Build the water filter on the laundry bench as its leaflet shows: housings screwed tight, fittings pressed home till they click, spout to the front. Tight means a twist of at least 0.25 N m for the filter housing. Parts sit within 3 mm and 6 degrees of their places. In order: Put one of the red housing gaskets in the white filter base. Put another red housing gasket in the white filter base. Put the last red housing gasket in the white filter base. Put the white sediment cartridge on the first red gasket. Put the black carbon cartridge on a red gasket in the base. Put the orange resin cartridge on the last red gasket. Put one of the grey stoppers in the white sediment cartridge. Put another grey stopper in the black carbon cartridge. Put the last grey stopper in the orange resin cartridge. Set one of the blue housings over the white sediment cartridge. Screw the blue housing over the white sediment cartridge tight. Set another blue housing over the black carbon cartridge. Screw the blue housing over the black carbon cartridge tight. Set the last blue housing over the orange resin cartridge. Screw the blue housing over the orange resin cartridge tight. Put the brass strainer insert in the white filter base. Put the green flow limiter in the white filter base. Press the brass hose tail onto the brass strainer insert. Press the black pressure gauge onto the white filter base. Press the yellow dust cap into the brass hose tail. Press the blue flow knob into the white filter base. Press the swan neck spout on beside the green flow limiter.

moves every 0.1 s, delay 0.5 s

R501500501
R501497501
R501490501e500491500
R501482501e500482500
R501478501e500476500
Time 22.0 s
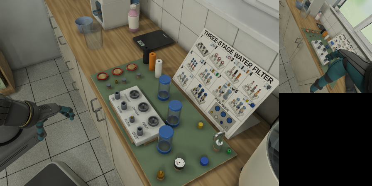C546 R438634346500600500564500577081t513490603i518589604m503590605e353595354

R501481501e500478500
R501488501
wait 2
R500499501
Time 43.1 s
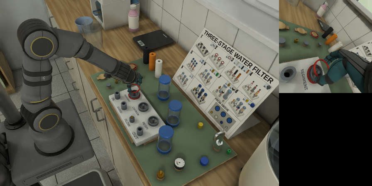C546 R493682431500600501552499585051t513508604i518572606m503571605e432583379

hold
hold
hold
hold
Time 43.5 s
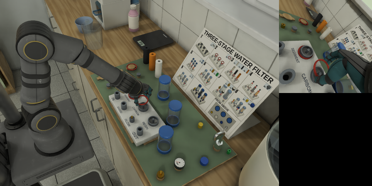C546 R502683414500600500566500575051t513508604i518572606m503571605e432582376

hold
hold
R500500501
hold
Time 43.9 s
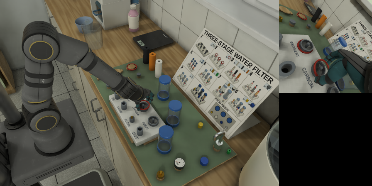C546 R503687412500600500568500574051t513508604i518572606m503571605e435583377

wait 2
R501501501
R501502501
R501505501e503502506
R501508500
R501509500
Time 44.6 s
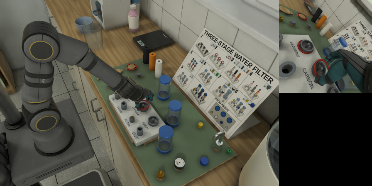C546 R502687412500600500568500574051t513508604i518572606m503571605e435583377

R501509500
R501506500
hold
hold
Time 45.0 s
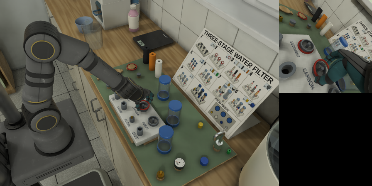C546 R502688413500600500567500574051t513508604i518572606m503571605e435583377

hold
Rt501509500i500494500m500498500
Rt500503500i500498500m500499500
Rt500499500i500501500m500501500
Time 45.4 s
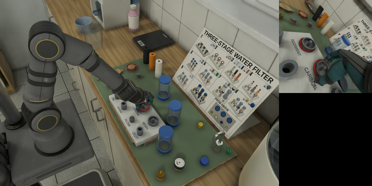C546 R503691413500600500568500574051t513508604i518572606m503571605e437584379

Rt500499500m500501500
Rt500498500i500502500m500502500
Rt500498500i500503500m500503500
Rt500494500i500506500m500506500
Rt500494500i500506500m500507500
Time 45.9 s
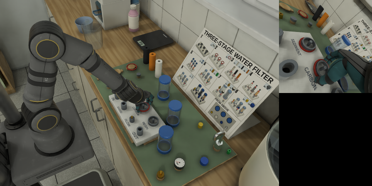C546 R503691413500600500568500574052t513507605i518572606m503571605e438584380

Ri500503500
Ri500501500
R500498500
R500488500
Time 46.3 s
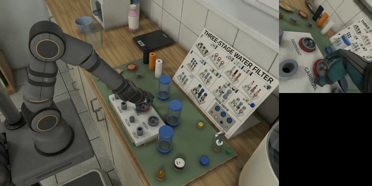C546 R503691413500600500568500574056t513505605i518574606m503573605e438584380

R499477504501499500500
R497472518501495500500
R494475535500491500500
R492485552500486500500
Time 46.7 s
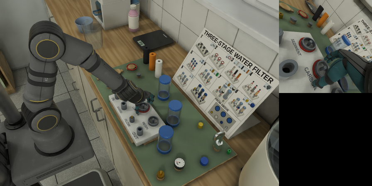C546 R503691413500600500568500574067t512499605i518579606m503579605e438584380

R490495561500484500500
R489501565500483501500
R488503566500483501500
R488503566500483500500
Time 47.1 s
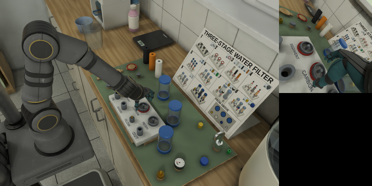C546 R502685414500600500566499575068t512499605i518579606m503580605e434583377

R488504566501483500500
R488504566501483500500
R488504566501483500500
R488503566501483500500e508523536
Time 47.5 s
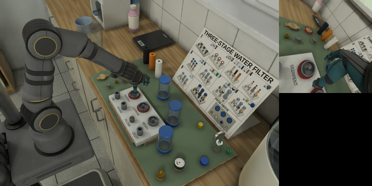C546 R499682434500600500552500585068t512499605i518579606m503580605e435584382

R488504566501483500500
R489507563501483500500
R490511557501485500500
R493517540501489499500
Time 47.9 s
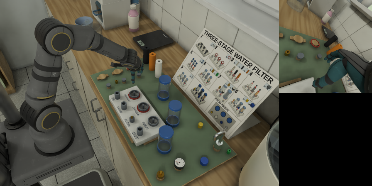C546 R494683456500600499534501594068t512499605i518579606m503580605e439589392

R496520523501494499500
R499515509
R501508502
hold
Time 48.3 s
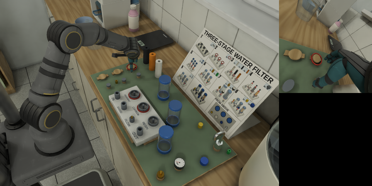C546 R490685479500600499514501599068t512499605i518579606m503580605e442597405

hold
hold
hold
hold
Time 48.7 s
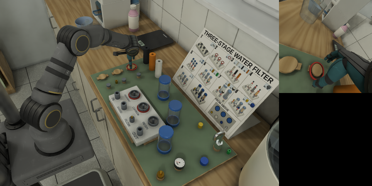C546 R487691490500600500505500600068t512499605i518579606m503580605e445605412

hold
R501499498
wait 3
R500506499
R500512500
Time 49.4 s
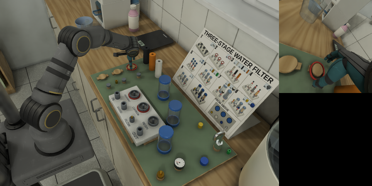C546 R488692490500600500505500600068t512499605i518579606m503580605e445606412

R500517500
R501516500
R500511499
hold
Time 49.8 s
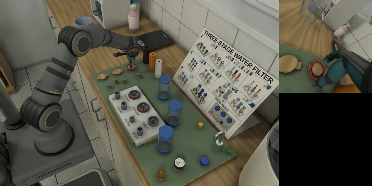C546 R488691490500600500505500600068t512499605i518579606m503580605e445605412

hold
hold
Rt500503500i500499500m500497500
R501499499t500508500i500493500m500492500
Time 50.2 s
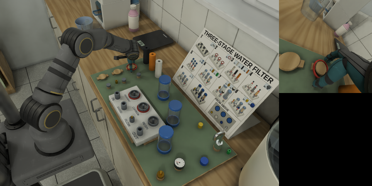C546 R488697490500600500505500600068t512499605i518579606m503580605e447608412

Rt500511500i500489500m500489500
Rt500501500i500501500m500499500
Rt500505500i500499500m500499500
Rt501508500i499496500m500499500
R500498499t501512500i499492500m500496500
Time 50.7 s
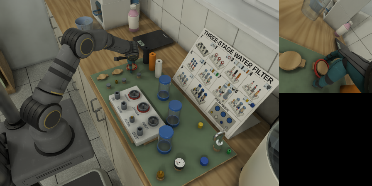C546 R488698490500600500505500600066t513500605i518579606m503578605e447608413

R501488498i500493500m500495500
R502476495t500510499i500492499
R505468481500503500500m501495499
R508467465500507501500
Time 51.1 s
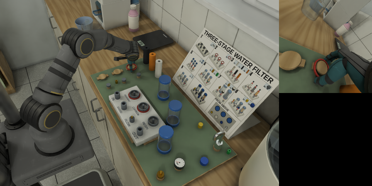C546 R488698490500600500505500600055t513507605i518575606m503573605e447608413

R513475449500511501500m501496499
R515485440500512501500e490471469
R516492436499513500500
R516495434499513500500
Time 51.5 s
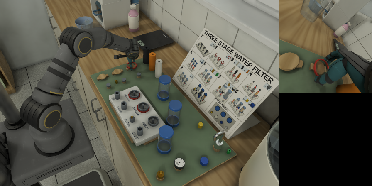C546 R488693489501600500505500600051t513508605i518573605m503572606e446606412

R516496434499514500500
R516496433500513501500
R516496434500513501500
R516496434499513500500
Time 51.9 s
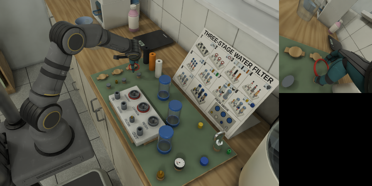C546 R492685472500600501517499599051t513508605i518572605m503571605e444596402

R516496434499514500500
R516496435499514500500
R516496434500513501500
R516496435500513501500
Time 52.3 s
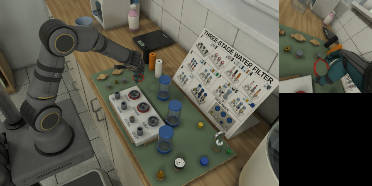C546 R498683450500600501532499595051t512508605i518572605m503571605e441589391

R516495435500513500500
R516496435499513500500
R516501438499513500500
R514507444499512500500
